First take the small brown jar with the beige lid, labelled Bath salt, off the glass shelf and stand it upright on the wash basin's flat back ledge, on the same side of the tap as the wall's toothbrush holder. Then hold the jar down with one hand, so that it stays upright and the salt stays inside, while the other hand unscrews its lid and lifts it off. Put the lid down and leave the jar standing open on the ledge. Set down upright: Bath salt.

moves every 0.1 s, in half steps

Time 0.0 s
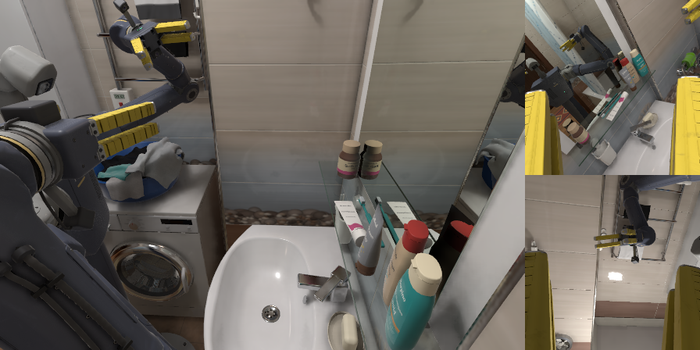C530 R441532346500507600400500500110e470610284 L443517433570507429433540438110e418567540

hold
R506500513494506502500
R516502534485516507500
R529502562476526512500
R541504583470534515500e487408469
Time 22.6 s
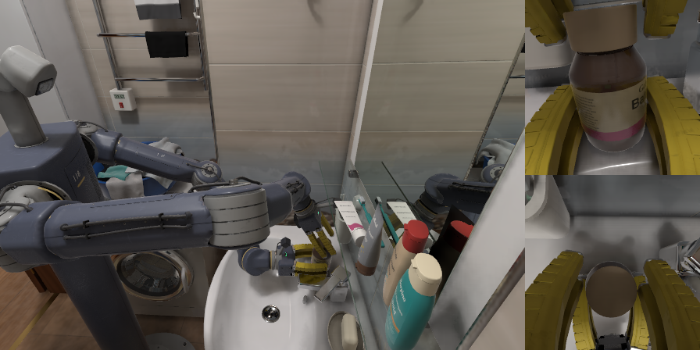C530 R552659404551585488475501403059e489573340 L550679405600500498498500400060e447632464

R494502490497594500500
R495500494497578500481
R496500495498546501500
hold
hold
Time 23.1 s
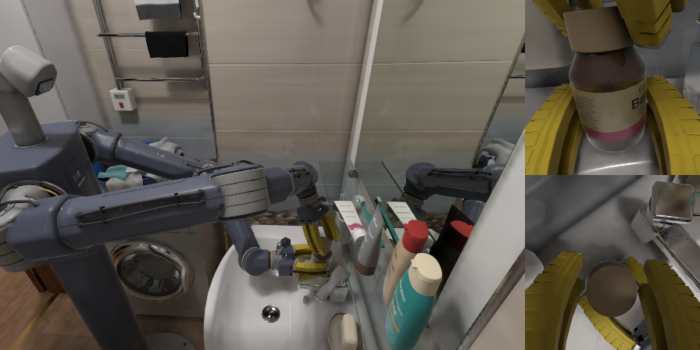C530 R551659403536585463428500430059e489575356 L550679405600500498498500400060e447632464

R500500500499500498500
hold
hold
hold
R503502500502496499500
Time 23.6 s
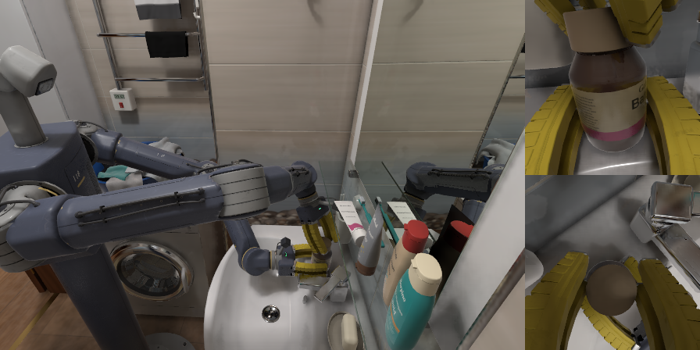C530 R550659403537585462428500430048e489574357 L550679405600500498498500400060e447632464

R504502502502472499490
R507502505502442499500e502496438
R506502508500416500500e502496409
R506502510500402500500
R505502512501394502500
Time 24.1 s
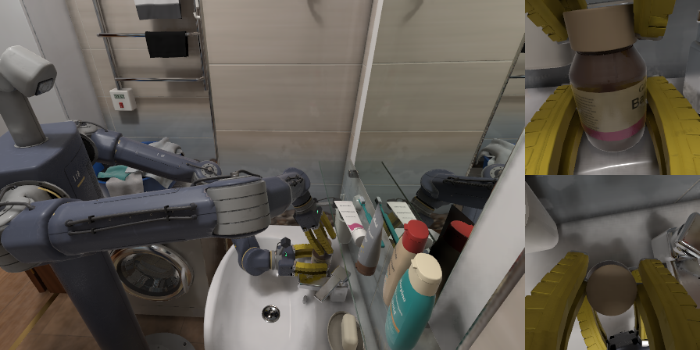C530 R551659404551585486474500403047e489573341 L550679405600500498498500400060e447632464

R502502512503394500500
R499502511502406499500
R498500510502424499500
R500496506502454499500
R501492502
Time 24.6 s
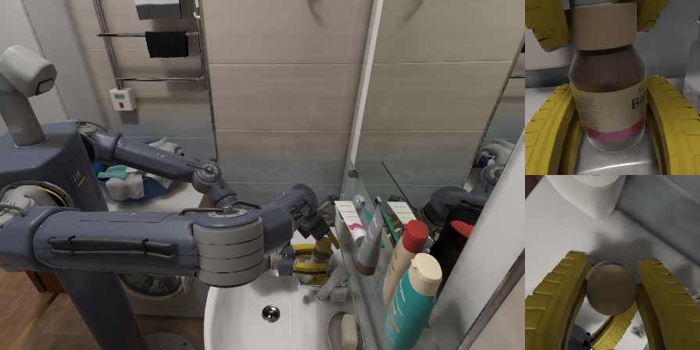C530 R551659407547585524545500411047e487576322 L550679405600500499499500400060e447632464

R501492502500496500500
hold
hold
hold
R500494500500504500500
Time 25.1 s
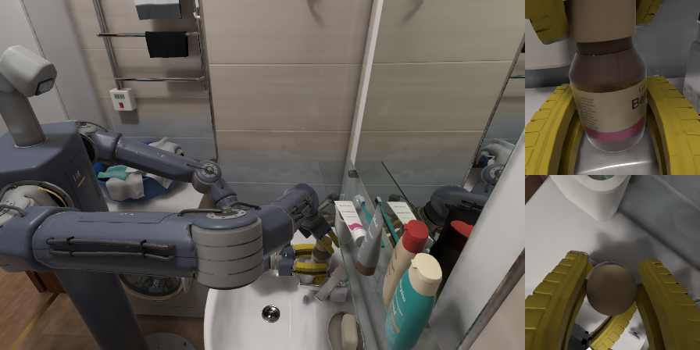C530 R551658407547585525546500411047e487575321 L550679405600500498498500400060e447632464

R500488500500506500500
R500480500500510500500
R500478500500514500500
R499476511500518500500
R496478527500522500500 L497504500498500501524
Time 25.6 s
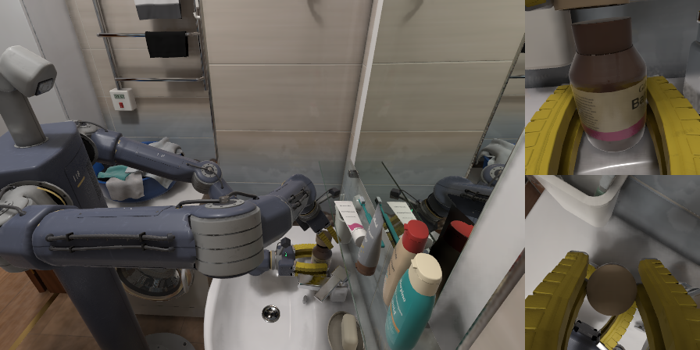C530 R551652408550585520535501406047e486572323 L550679405600500498498500400060e447632464

R492486549498526501500
R487496568498528501500
R483506585499530498500
R481514592499532498500
R484526584500530500500
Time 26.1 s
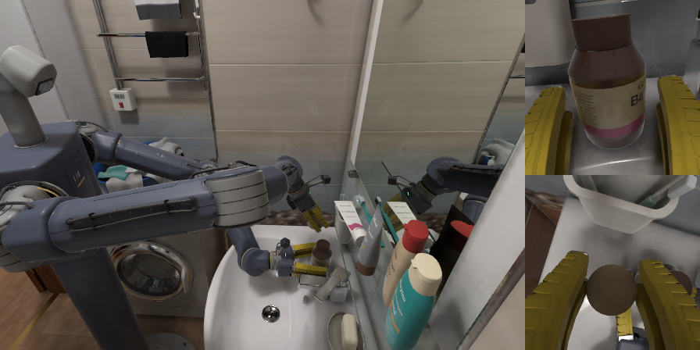C530 R547653428553585505509500400047e489570347 L550679405600500498498499400085e447632464

R491540570500524500500
R499562548500518500500 L490498501500496500500
R504580533500514500500 L477496501500492503500
R508584519502510499500 L457494502500488506500
R509580511502506499500 L440488503499482508500
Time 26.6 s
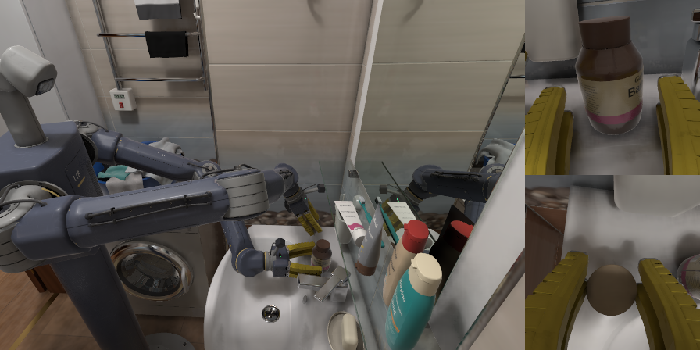C530 R548671438552585498495500400047e489582366 L543678405600503505505499400085e447633466

R507564505500504500500 L422484503499478511500
R504548505 L410480502498474513500e484532521
R503530503 L410478505498474513500
R500522500 L418476502498476513500
R500512500 L437480503498482510500
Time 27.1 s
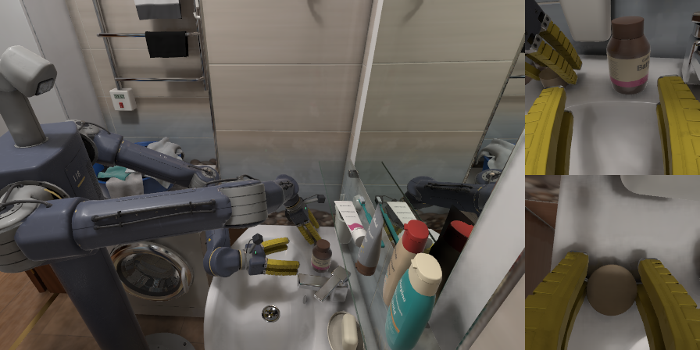C530 R549681439552585497494500400047e488591369 L521672406596516524525499403085e442642472

R500508500 L456486503500486506500
L477494504
hold
L500500500500498500500
hold
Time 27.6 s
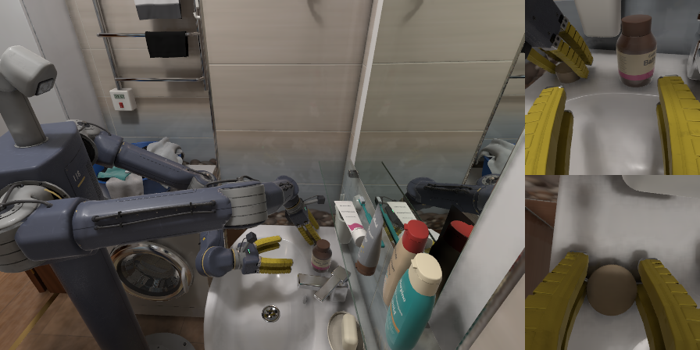C530 R549682439552585497494500400047e488592370 L517671406594518529529499404085e440646472

hold
R500502500502500499519
hold
hold
hold
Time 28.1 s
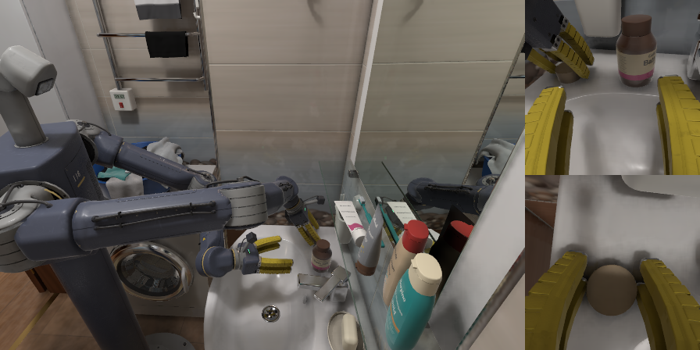C530 R549682439553585497494501400057e489592369 L517671406594518529530499404085e440647471

hold
hold
R500498500
R497492500
R492482499
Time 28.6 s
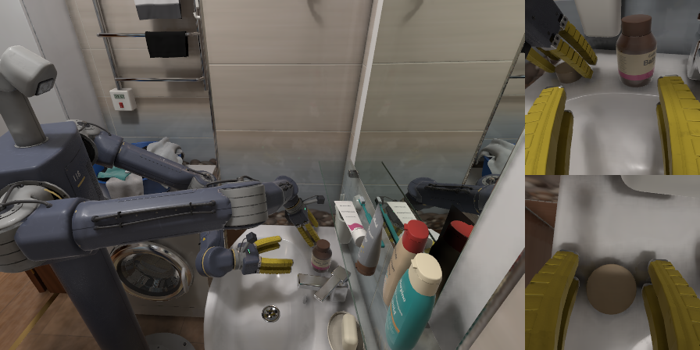C530 R548681439553585498494501400067e489591369 L517671406594518529530499404085e440647471

R484468500
R479456500500502500523
R471446496
R462438493498500501500
R454430489
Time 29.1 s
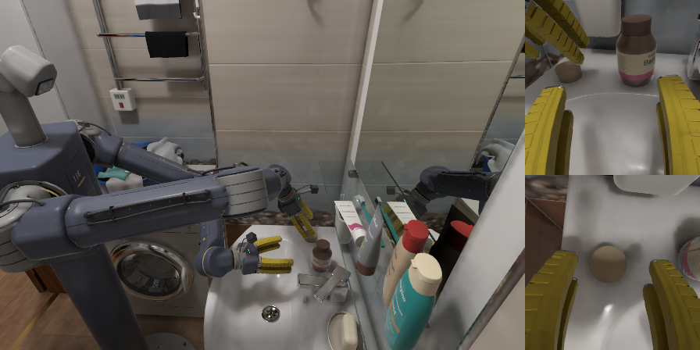C530 R541668438553585497493501400074e489581366 L517671406594518529530499404085e440647472

R449426486
R449430483
R455436483
R466452487
R475468492
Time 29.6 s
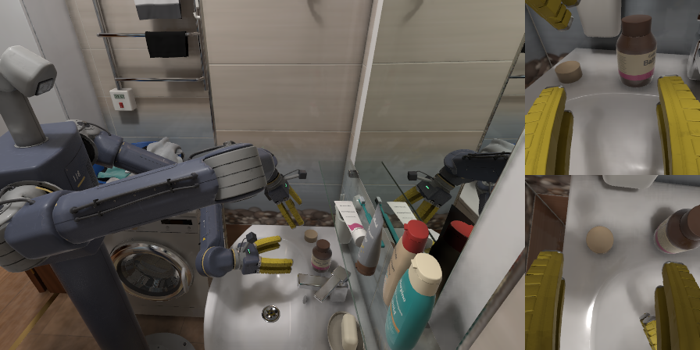C530 R529652434553585497493501400091e487565359 L517671406594518529530499404085e440646472

R486484496
hold
hold
hold
hold
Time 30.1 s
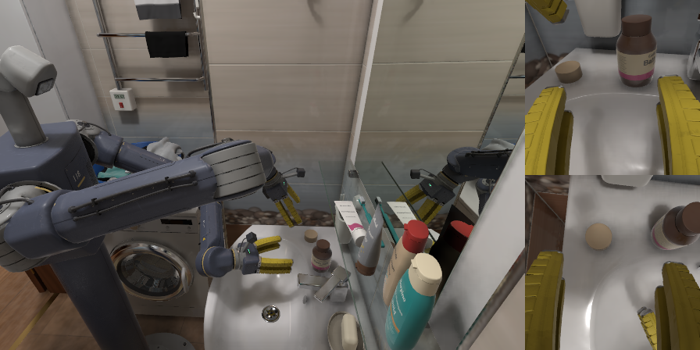C530 R528651434552585497493501400091e486563358 L517671406594518529530499404085e440647471

hold
hold
hold
hold
hold
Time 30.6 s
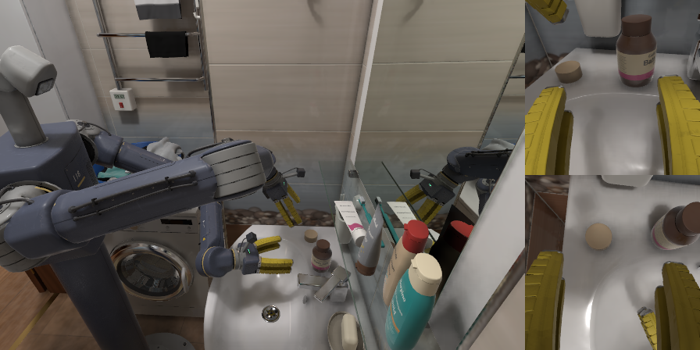C530 R528651434552585497493501400091e486563358 L517671406594518529530499404085e440647471

done
